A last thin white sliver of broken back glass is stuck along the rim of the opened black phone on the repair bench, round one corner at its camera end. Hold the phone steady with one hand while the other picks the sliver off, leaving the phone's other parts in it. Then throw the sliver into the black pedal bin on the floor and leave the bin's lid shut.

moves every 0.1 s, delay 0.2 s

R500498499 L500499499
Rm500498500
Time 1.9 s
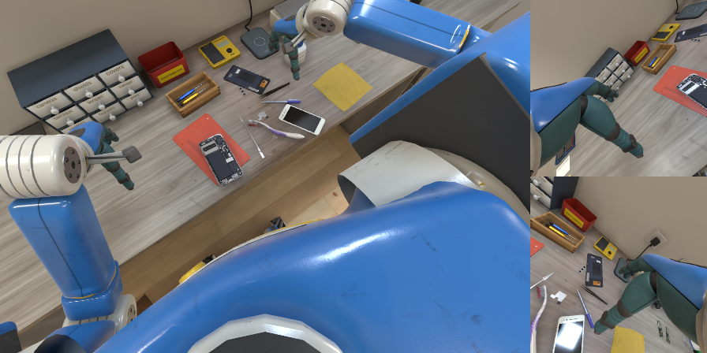C569 R512619375500600500450500587096t515488623i521606624m504606625e600574319 L427610298500600500550500413096t515512623i521394624m504394625e429623223 E470569

Ri498500500m500481499
Ri496500500m500456485
Ri495500500m501444462
Rm502457456
Ri498500500m502480467
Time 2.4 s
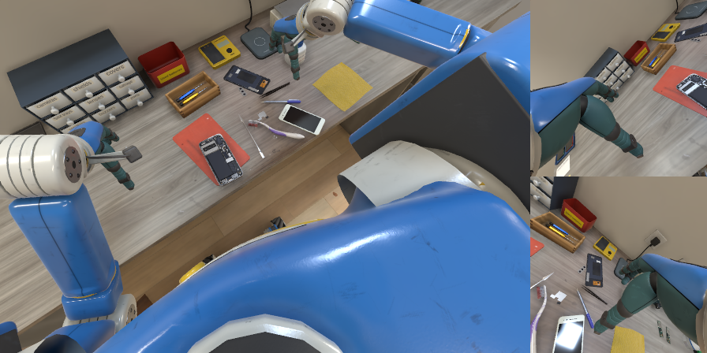C569 R512619375500600500450500587087t515488623i519605624m504574618e600574319 L427610298500600500550500413096t515512623i521394624m504394625e429623223 E470569

Rm501495486
Rm501498493
Rm500500495
Lm500502500
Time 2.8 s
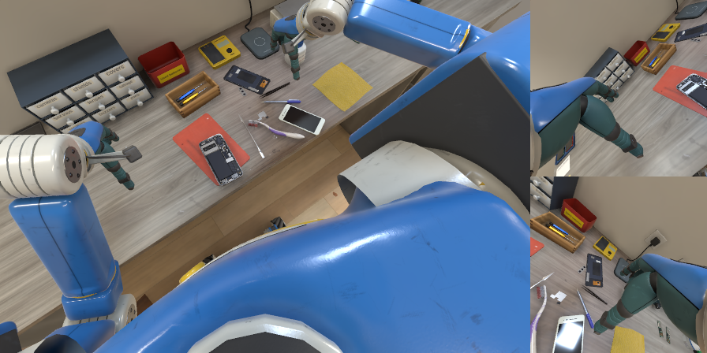C569 R512619375500600500450500587071t515488623i516605624m506543578e600574319 L427610298500600500550500413096t515512623i521394624m504394625e429623223 E470569

Li498500500m500519499
Li496500500m500544485
Li495500500m501556462
Li496500500m502543456
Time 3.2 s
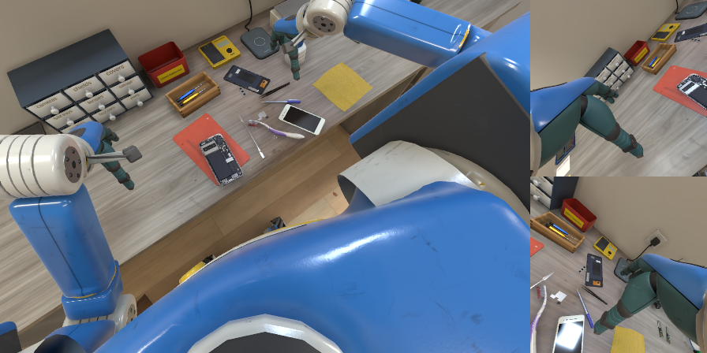C569 R512619375500600500450500587072t515488623i516605624m506544574e600574319 L427610298500600500550500413096t515512623i520394624m504405625e429623223 E470569

Lm502520467
Lm501505486
Lm500502493
Rt500501500i499499500 Lt500499500i500502501m500500495
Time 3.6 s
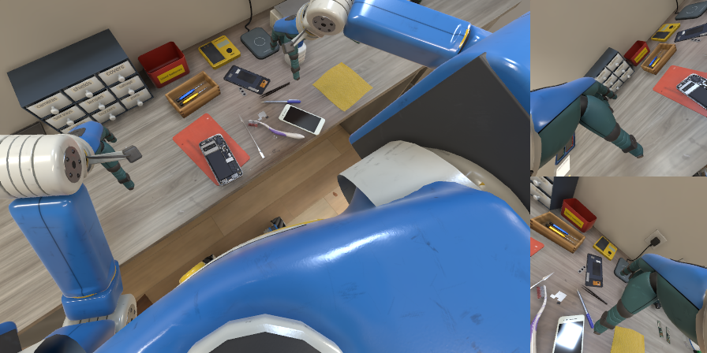C569 R512619375500600500450500587072t515488623i516605624m506544574e600574319 L427610298500600500550500413072t515512623i516395624m506456580e429623223 E470569

R494500495t500512501i499489501 L504502500501504502500t500495501i500506501e492499494
R486504490501501500500t500512501 L510507502502511506500t500495501e487498487
R480506486501502500500t500514499i500485496 L515511504502517508500t500494501i500501500
R479506486501502500500t500511493i500487489 L517512504503519508500t500492502i500501500m500500499
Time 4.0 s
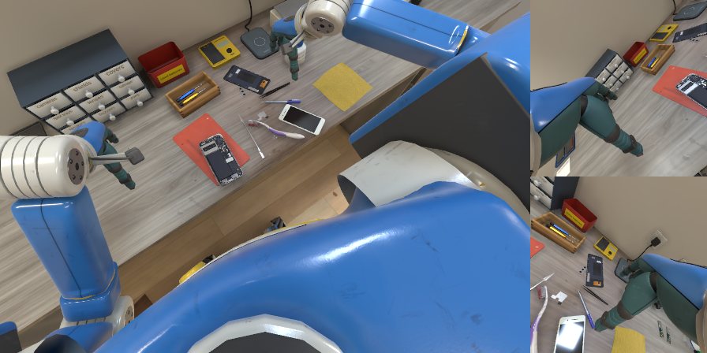C569 R511619374500600500450500587062t515494624i515599625m506544574e600575319 L428611299498600501547502412066t515509624i516400625m506457574e428623222 E470569

R479506486501502500500t500513486i501485483 L518513504503518508500t500498501i500495499m501500500
R479507485501502501500t500511484i501489486 L518513504503518509500t500501500i500496499m500500501
R479507485t501512488i501490493 L518513505503519509500m500500501
R479506486501502500500t501513494i501490498 L517513505503519509500
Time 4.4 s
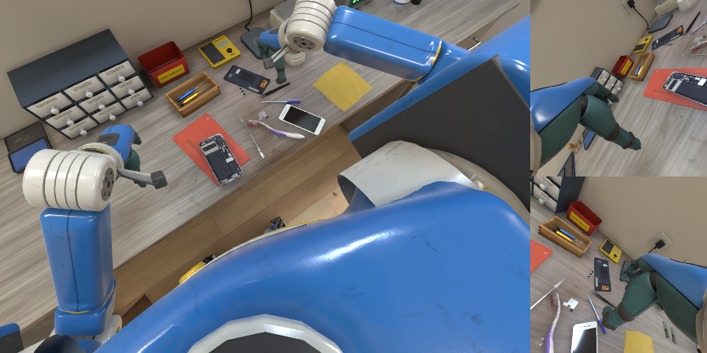C569 R503622369500600501453499588035t515511615i516579612m506544574e595581321 L435616301486599506523509403059t515504625i516404627m507457574e424622215 E470569

R479506486t501510498i501488500 L517513505503518508500
R478506486501502500500t501510499i501488500 L517512504503518508500
R479507486i501495500 L517512504503518509500
R479507486501502501500t501505500i501495500 L516512504503518509500
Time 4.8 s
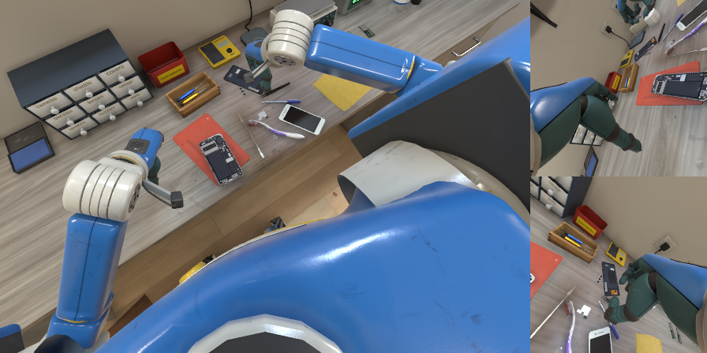C569 R493626363499600502455498589014t517525607i517565608m506543574e586589322 L442622305475596515492514401062t515506625i516401626m506457575e418620210 E470569

R479507486t500505500 L516513504502518509500
R480507486501502500500t500496500i501496499 L517513504502518508500
R479506486501502500500t500503497i501491496m500500498 L517513504503519508500
R479506486501502500500t500502500i499500500m500500501 L517512505503519508500
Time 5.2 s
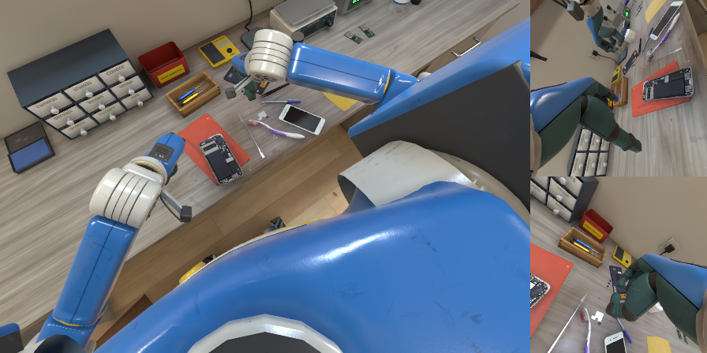C569 R486629359498600503457497590006t517531607i518561608m506543574e580594322 L448627307469592524469514406062t515506625i516401626m506457575e415619209 E470569

R479507486501502500500t500503500i499502501m500500501 L516512504503518509500
R480508486i499503502m500500501 L516513504502518509500
R480508486501502501500t501501501i500502501e481509499 L515513504502518509500
R480509486501502501500 L515512504503519508500
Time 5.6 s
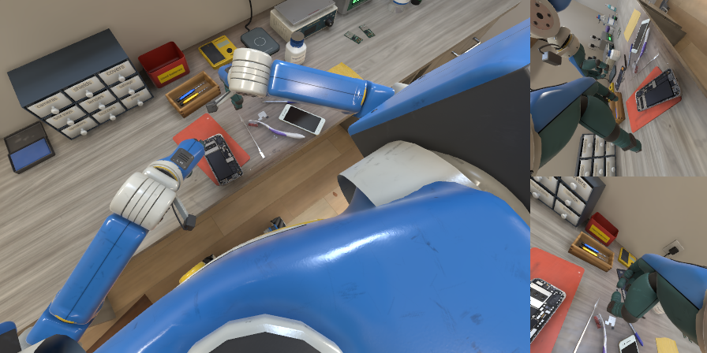C569 R478632353499600504460496591004t517532606i518559607m506543575e572599321 L454632310465587536445512417062t515506625i516401626m506457575e410616210 E470569

R481510487501502501500t500501500i500501500 L514512504503518508500
R482511487 L513511504503518509500
R484514489 L513513505502517508500
R486517491 L514516507502516507500
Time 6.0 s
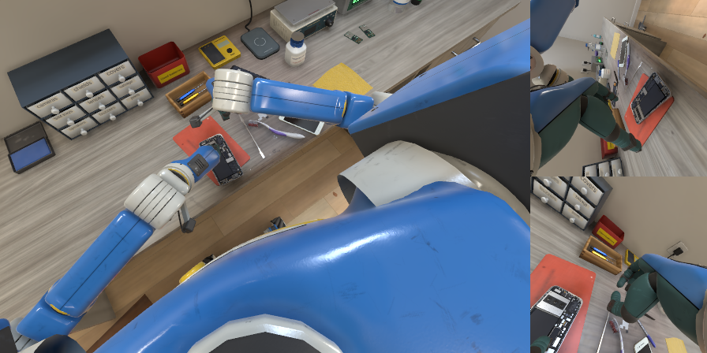C569 R470637348498600505462494592003t518533607i518560608m506543574e564604320 L460638312465581548425506434062t515506625i516401626m506457575e404613213 E470569

R488520492 L517525513501511505500
R490521493 L519536519
R494516495 L516532517
L509516509
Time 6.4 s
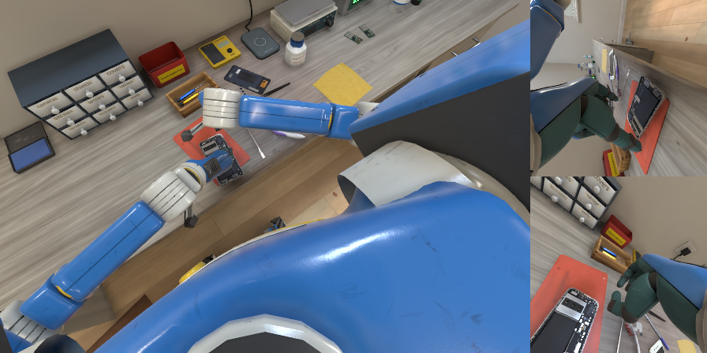C569 R464645345498600505462494592003t517533606i518560608m506543574e559607318 L467646317468577555414500450062t515506625i516401626m506457575e402611220 E470569

R500501499
hold
hold
R500498499 L499499499
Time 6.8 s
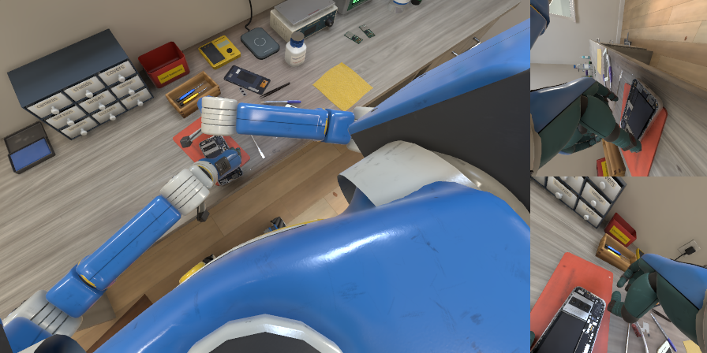C569 R463648344498600505462494592003t517533606i518560608m506543574e557609316 L470653321468577555413500450062t515506625i516401626m506457575e407614223 E470569

hold
R501497499
hold
R500497499
R500498499
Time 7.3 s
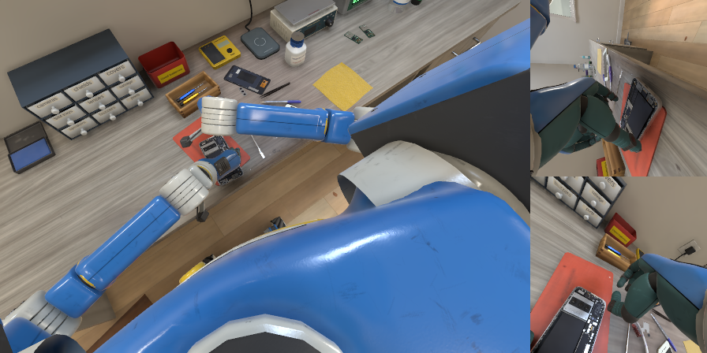C569 R463648344498600505462494592003t517533606i518560608m506543574e557609316 L469653320468577555413500450062t515506625i516401626m506457575e407614223 E470569

hold
hold
R501509499 L501504500
R501519500e501502498 L501509500
R501521500 L501511500
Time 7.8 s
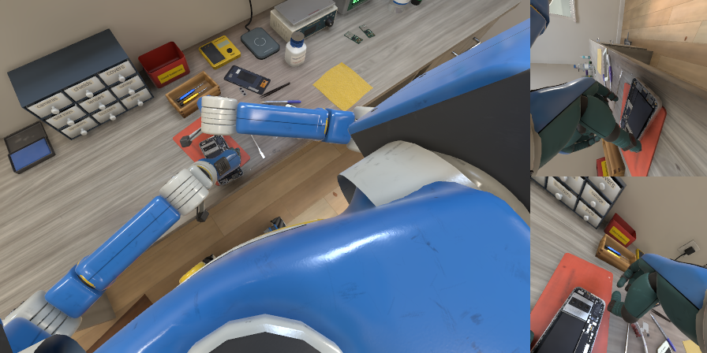C569 R463648344498600505462494592003t517533606i518560608m506543574e557609316 L469653321468577555413500450062t515506625i516401626m506457575e407614223 E470569

R500516501 L501509500
R500512499 L500507500
R500508499 L501505500
R500503499
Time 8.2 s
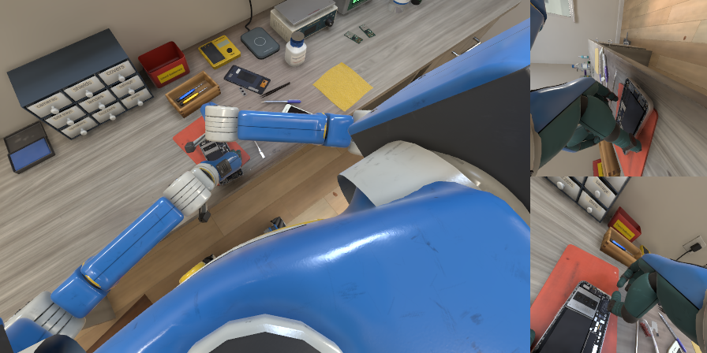C569 R463656344498600505462494592003t517533606i518560608m506543574e558610315 L470658321468577555413500450062t515506625i516401626m506457575e408614222 E470569

L500500499
L500499499t500499500
Lt500494501i500503501m500500498
Lt500489502i500508502m500500497
Lt500488502i500510502m500500497
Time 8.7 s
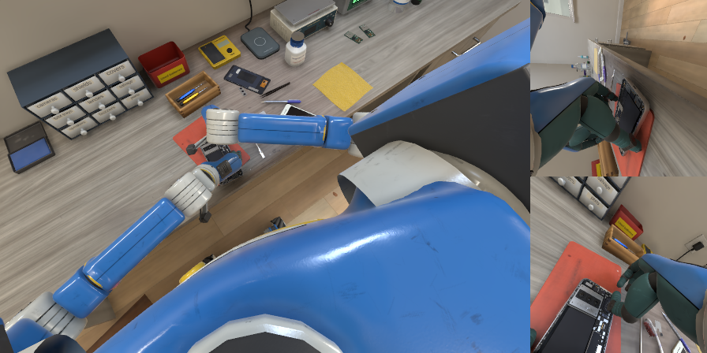C569 R463657344498600505462494592003t517533606i518560608m506543574e558610314 L470659321468577555413500450062t515506625i516401626m506457575e409615222 E470569

Lt501492501i500507501m500500497
Lm500500497
Lm500500497
Lt501495500i500503500m500500497
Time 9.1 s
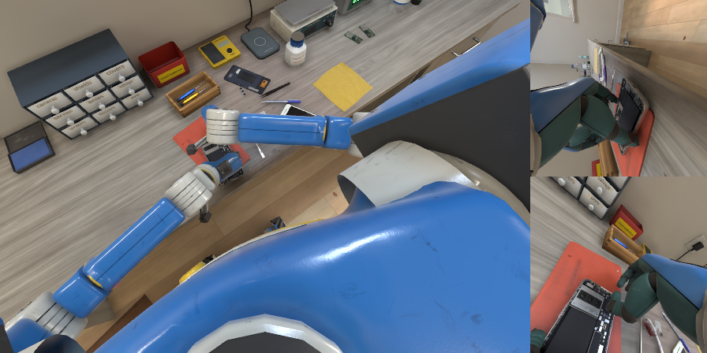C569 R463657344498600505462494592003t517533606i518560608m506543574e558610314 L470658321468577555413500450051t514498626i515408627m506456571e409615222 E470569

Lm500500497
Lm500500497
Lt501495500i501504500m500500497
Lm500500497
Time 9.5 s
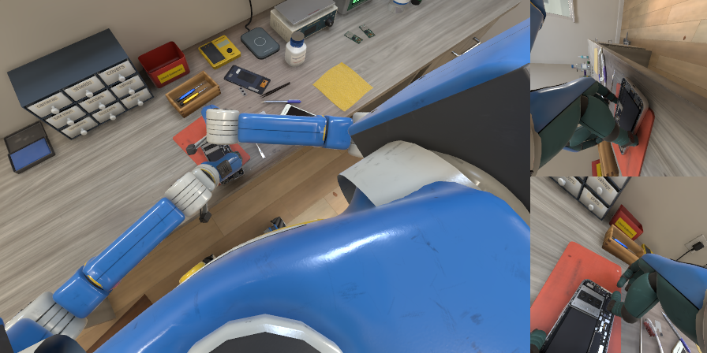C569 R463657344498600505462494592003t517533606i518560608m506543574e558610314 L470659321468577555413500450050t514498625i515408627m506456567e409615222 E470569

R501501501 Lt501495500
R503505502 Lt501494500i501505501m500499498
R503508502 L500501499
R502508501 Lt501494500i500506500
R500507499 L500501499500499500500
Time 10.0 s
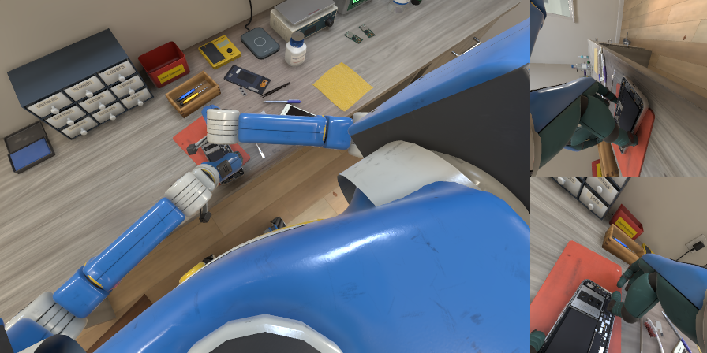C569 R463658345498600505462494592003t517533606i518560608m506543574e558610314 L470659321468577555413500450050t514497625i515408626m506456564e409615222 E470569

R501505499 L500501500i501506500
R500503499 Lt502493500i501507500
hold
Rt501499502 Lt503492500i501508500
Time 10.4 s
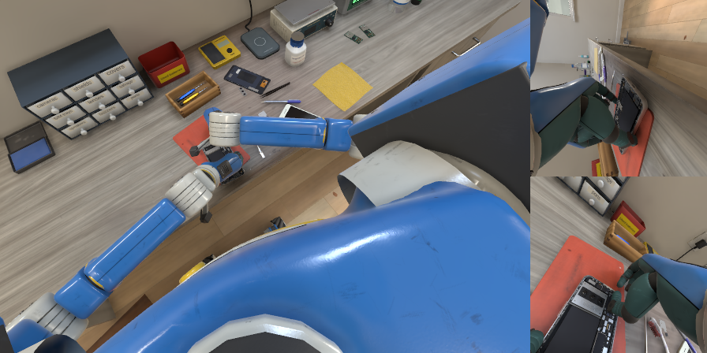C569 R463661345497600506462494592003t517534605i518560608m506543574e558611313 L470659321468577555414500449050t513497625i514408626m506455563e409615222 E470569

R501502500t501499502
Lt503490500i501509501
Rt501499502
R500501500
R500500500t501498503
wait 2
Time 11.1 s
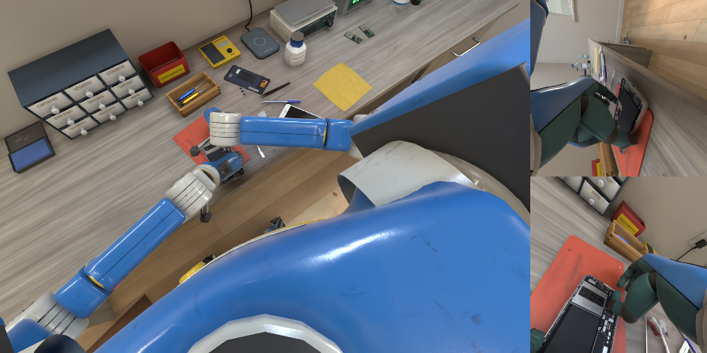C569 R464661346497600505462494592002t517534605i518560608m506543574e558611314 L469659322468577555414500449049t513496624i514408626m506455563e409615223 E470569

hold
Rt500504501i500495500 L500501500500500500500
Rt500504500
Ri500495500
Rt500498500i501495500
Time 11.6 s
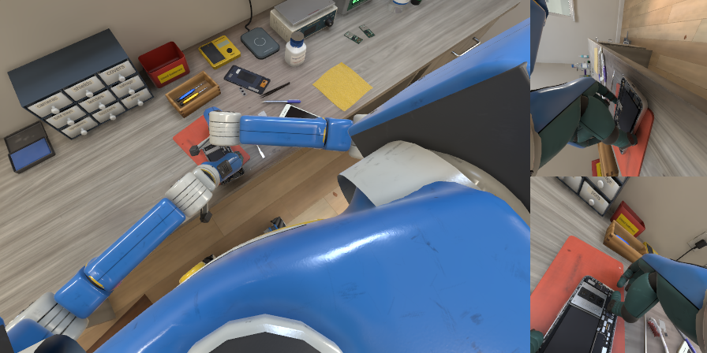C569 R463661346497600505462494592002t518534607i518560608m506543574e558611314 L470659321468577556414500449049t513496624i514409626m506455563e409615222 E470569

Ri500495500
Rt500500499i500499499
Rt501504498i501497497m500500498
Rt501507496i501495495m500500497
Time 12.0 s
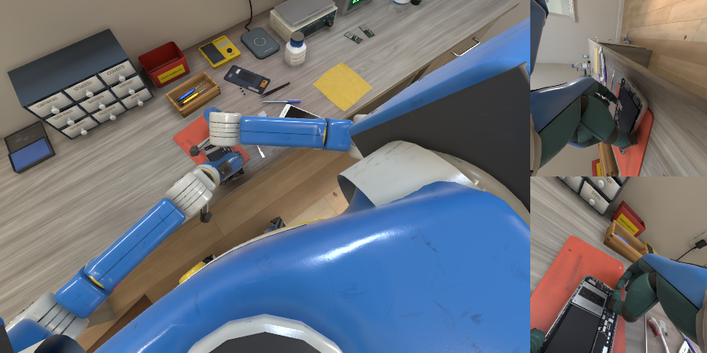C569 R463661346498600505462494592000t517535606i519553608m506543574e558611314 L470659321468577556414500449049t513496624i514409626m506455563e409615222 E470569

Rt501508497i501494496m500500497
Rt501508497i501494498m500500497
Rm500500497
Rt501508497m500500497
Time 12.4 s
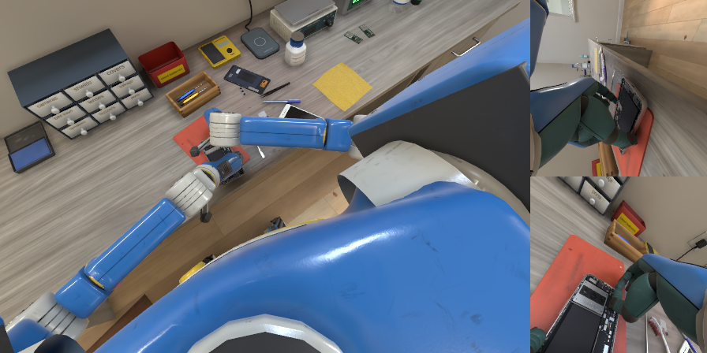C569 R464661345498600505462494592000t518538605i520550605m506543571e558611313 L470659321468577556414500449049t513496624i514409626m506455563e409615222 E470569

Rt501509496i501495497m500500497
R500500502i501494497m500500497
R499500503m500500497
Rt501510496m500500497
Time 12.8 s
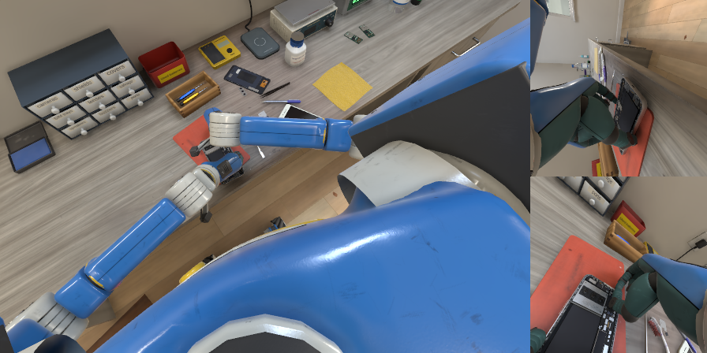C569 R464661345497600505462494592000t518538605i520549606m506543567e558611314 L470659322468577556414500449049t513496624i514409626m506455563e409615223 E470569

R499499502i501494497
R500499500m500501498
R501499500
R502498499t501511495i501493496 Lt504490500i501509500
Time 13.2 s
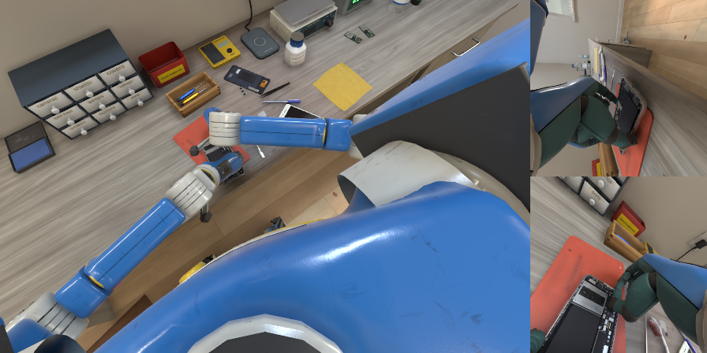C569 R463661346497600505462494592000t517538606i520549606m506543564e558611314 L469659322468577556414500449049t513496624i514408626m506455563e409615223 E470569

Rm500501499
R501497500
R500495500i501493495 Lt504489501i501511501
R499493500
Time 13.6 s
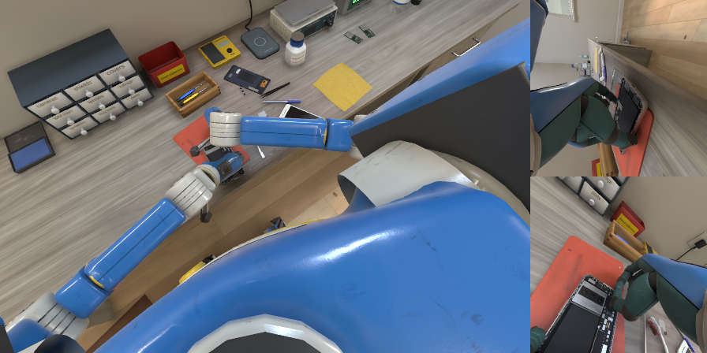C569 R464661345498600506462494592000t517540606i521549607m506545563e559611313 L470659321468577555414500449049t513496624i514409625m506455563e409615222 E470569

R499492500t502510495
R500491500
R500489500
R500488500e500495506
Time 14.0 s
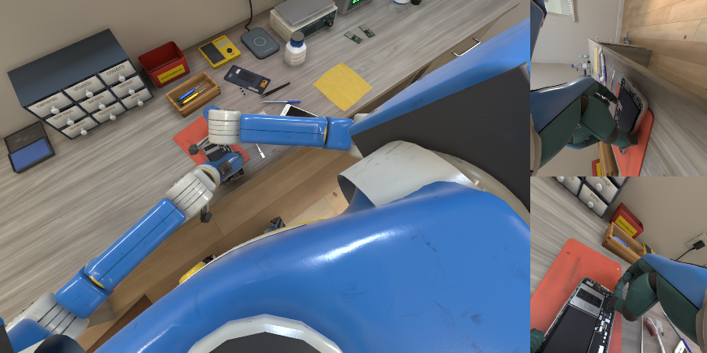C569 R464658345498600505462494592000t517540606i519550607m506545562e558611314 L470659321468577556414500449049t514496625i514409626m506455563e409615222 E470569

R500489500
Rt502505497i501497497m500501498
Rt501501499i500500499m500500499
Rm500499502
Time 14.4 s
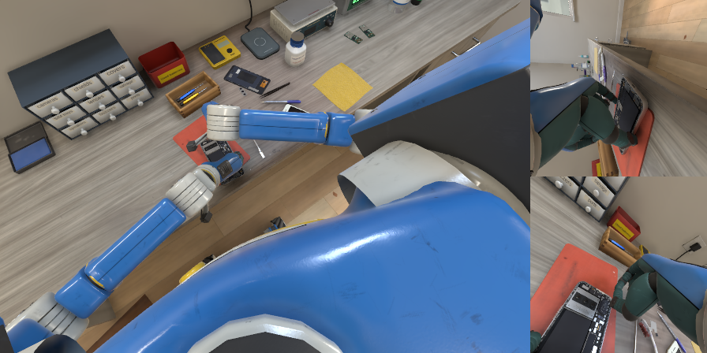C569 R464655345498600506462494592000t517540606i519550607m506545562e559609315 L470659321468577555414500449049t514496625i514409626m506455563e409615222 E470569

Rm500499504
Rt501501499i501500500m500499505
hold
Rm500500503
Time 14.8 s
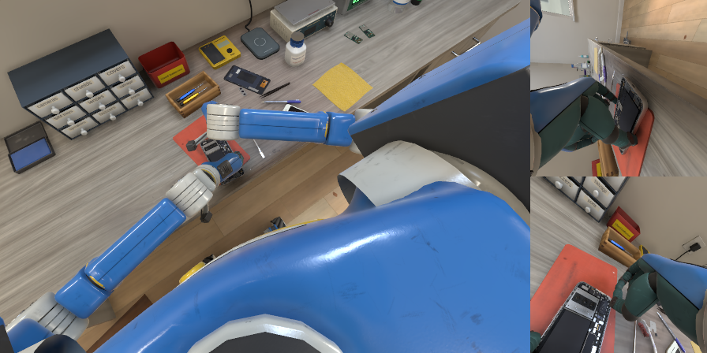C569 R464655345498600505462494592000t517540606i519551607m506544564e559609316 L470659321468577555414500449049t514496625i514409626m506455563e409615222 E470569

R500500500t500501499
Ri500499499m500500501
hold
hold
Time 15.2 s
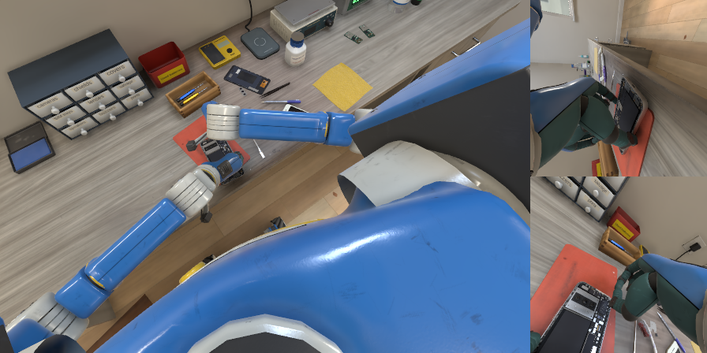C569 R464655346498600505462494592000t518539606i520552607m506544568e558609316 L470659321468577556414500449049t514496625i514409626m506455563e409615222 E470569

R500503498m500500501
R501508498t500498500i499504501m500499503
R501510498t500494500i499508501m500500505
R500508499t500493501i499509501m500500506
R500507500t500495501i498506501
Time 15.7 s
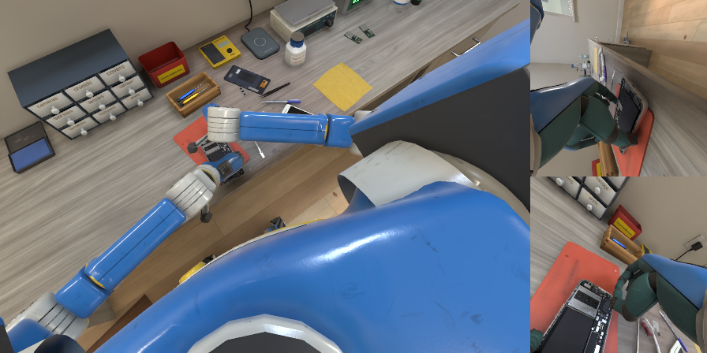C569 R464657345498600505462494592000t517539606i520553607m506544569e559610315 L470659321468577556414500449049t514496625i514409626m506455563e410615222 E470569

R500507500i499503500
R500506499t501500500i499500500
R500505499t500501500
R500504499
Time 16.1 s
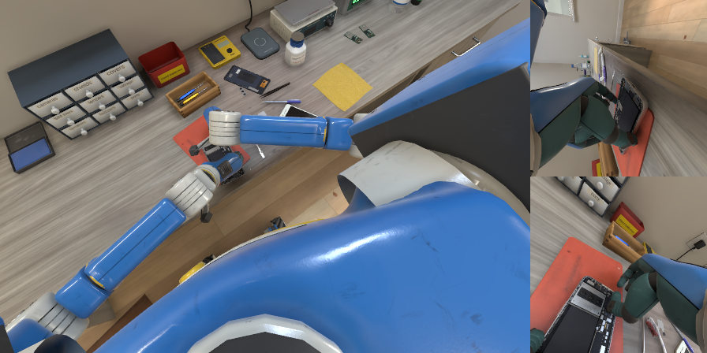C569 R464660345498600506462494592004t517533606i518561608m506544574e558611314 L470659321468577555414500449049t514496625i514409626m506455563e410615222 E470569

R501503500
hold
hold
Rt500503501i500495500
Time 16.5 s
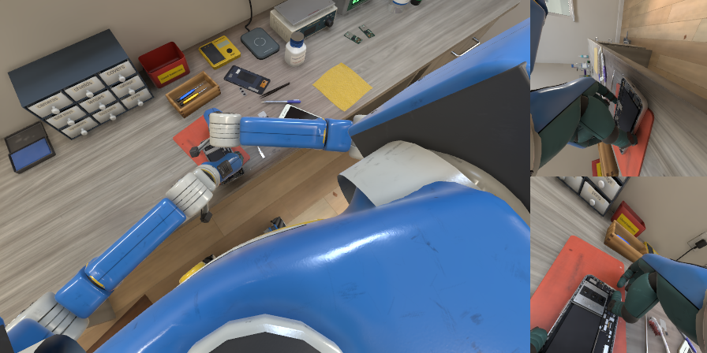C569 R463661345497600506462494592003t517534605i518560608m507544575e558611314 L470659322467577556414500449049t513496625i514409626m506455563e409615223 E470569

hold
R500503500i501495500
Rt500502501i501495499
Ri501495499
Rt501498501i500498499m500500499
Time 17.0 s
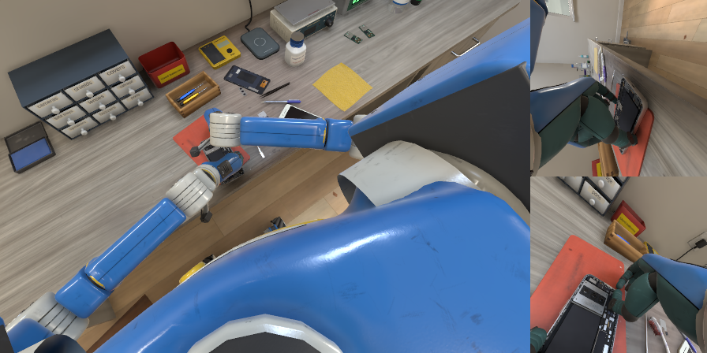C569 R463662345497600505462494592000t517537605i519555608m507544575e558611314 L470659322467577556414500449049t513496625i514409626m506455563e409615223 E470569

Rt501501499i500497497m500500497
Rt501505497i501494495
Rm500500497
Rt501507498i501492496m500500497
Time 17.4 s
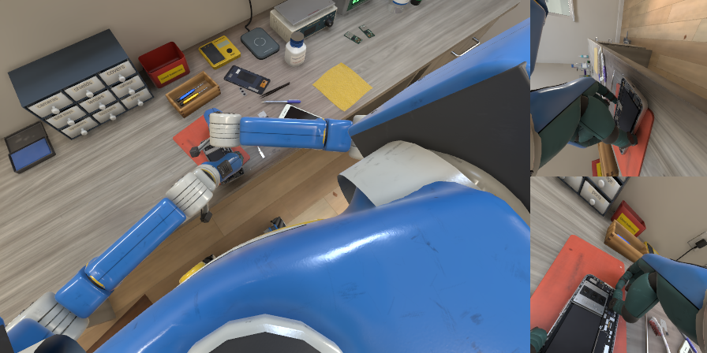C569 R463662345497600505462494592000t517537604i519553607m507544573e558611313 L470659322467577556414500449049t513496625i514409626m506455563e409615223 E470569

Rm500500497
Rm500500497
R501501499m500500497
Rm500500497
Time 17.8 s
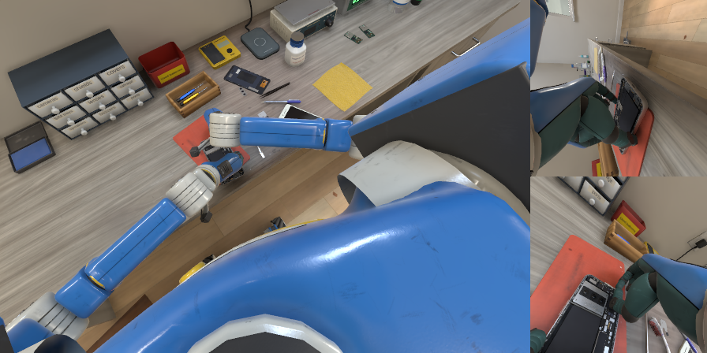C569 R463662345497600506462494592000t517539604i519552607m507544569e558611313 L470659321467577556414500449049t514496625i514409626m506455563e409615223 E470569

hold
Rm500500497
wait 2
Rm500501498
R501500500
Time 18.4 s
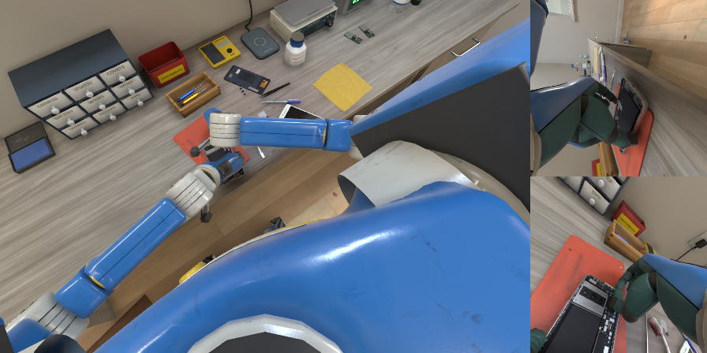C569 R463662345497600506462494592000t517539604i519552607m507544564e558611313 L470659321468577556414500449049t514496625i514409626m506455563e409615222 E470569

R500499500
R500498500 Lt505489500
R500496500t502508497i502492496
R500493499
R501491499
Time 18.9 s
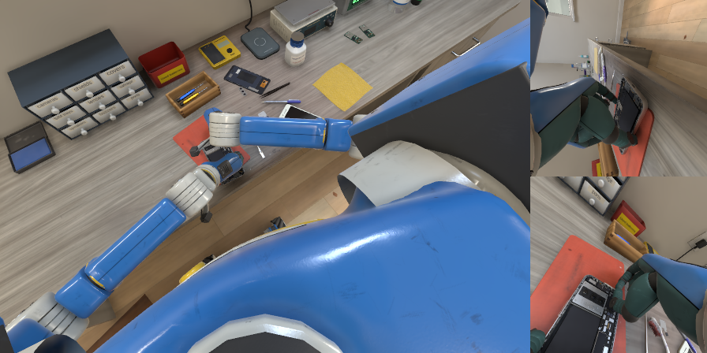C569 R464661345498600505462494592000t517539605i519552607m507545563e558611313 L470659321468577555414500449049t514496625i514409626m506455563e410615222 E470569

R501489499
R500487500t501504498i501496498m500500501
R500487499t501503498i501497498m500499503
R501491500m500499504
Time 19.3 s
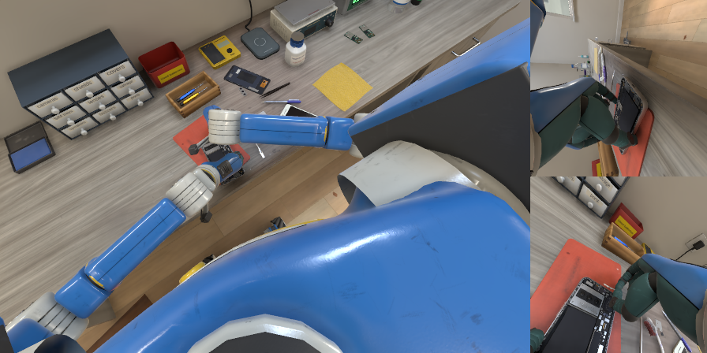C569 R464658345498600505462494592000t518539606i519551608m507545563e559611314 L470659321468577556414500449049t514496624i514409626m506455563e409615222 E470569

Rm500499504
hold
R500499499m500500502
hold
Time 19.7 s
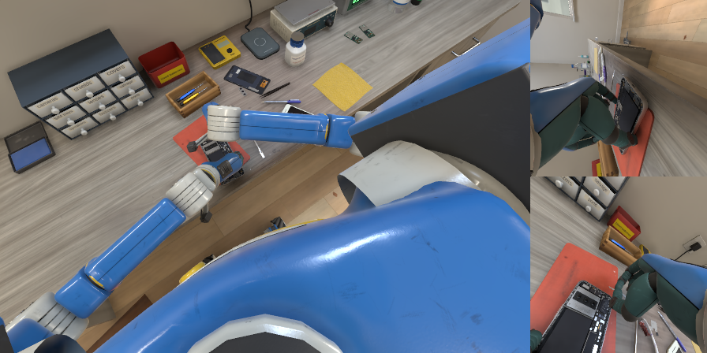C569 R464655345498600505462494592000t518539605i520551608m507544567e559610315 L470659321468577556414500449049t514496624i514409626m506455563e409615222 E470569

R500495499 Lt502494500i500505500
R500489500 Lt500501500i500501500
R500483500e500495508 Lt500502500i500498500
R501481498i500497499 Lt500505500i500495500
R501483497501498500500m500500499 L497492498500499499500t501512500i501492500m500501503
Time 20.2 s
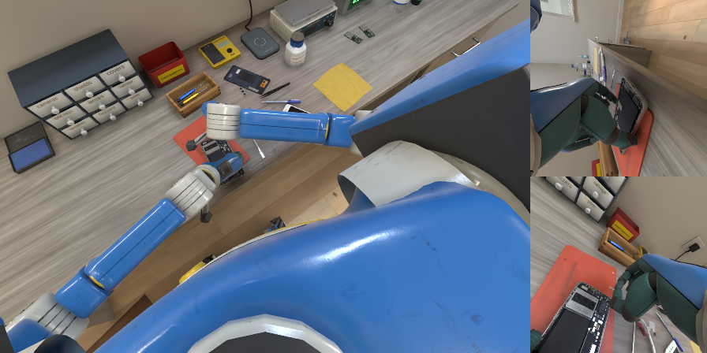C569 R464653345498600505462494592000t518539605i520551608m507544568e559610315 L470659321468577555414500449050t513497624i514409625m506455563e409615222 E470569

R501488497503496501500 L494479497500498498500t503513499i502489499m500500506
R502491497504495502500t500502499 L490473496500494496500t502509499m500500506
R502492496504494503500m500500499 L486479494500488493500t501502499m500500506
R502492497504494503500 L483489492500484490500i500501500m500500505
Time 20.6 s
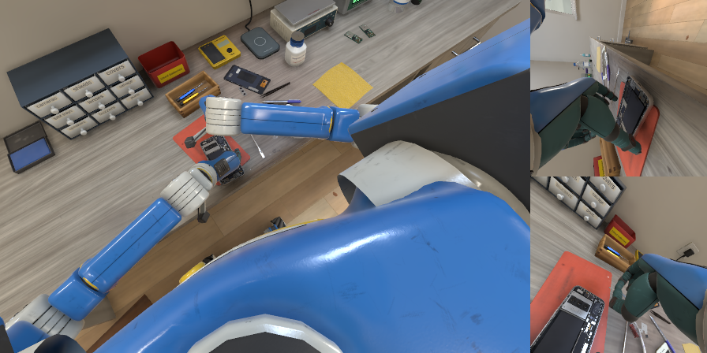C569 R464647344496600508459491591000t518539605i519551608m507544568e560608317 L468654320468577555415502448067t514509624i515398625m506456567e408614221 E470569

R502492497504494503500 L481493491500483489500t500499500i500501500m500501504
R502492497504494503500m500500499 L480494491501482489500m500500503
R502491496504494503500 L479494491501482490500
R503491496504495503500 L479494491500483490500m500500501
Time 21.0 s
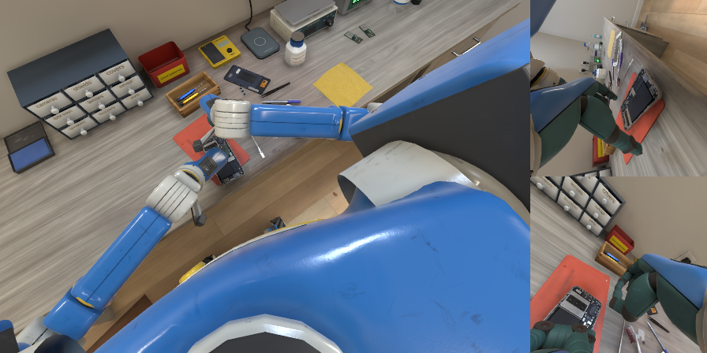C569 R465644343491599513451484586000t518539605i519551608m507544567e565606317 L460650317468583547432514428068t515510623i515398625m506456573e411617210 E470569

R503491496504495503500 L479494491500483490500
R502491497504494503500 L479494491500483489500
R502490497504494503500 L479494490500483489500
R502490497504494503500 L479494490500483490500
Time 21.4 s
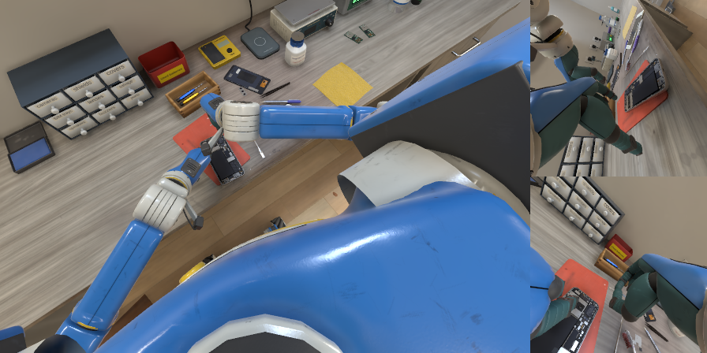C569 R465641343486598517446478581000t518539605i519551608m507544566e569605317 L453648314470587540450522416068t515510623i515397624m506456574e415619203 E470569

R502491496504495503500 L479495490500483490500
R502491496504495503500 L478494491500482490500
R503491496504494503500 L478494491500482489500
R502491497504494503500 L478494491500483489500
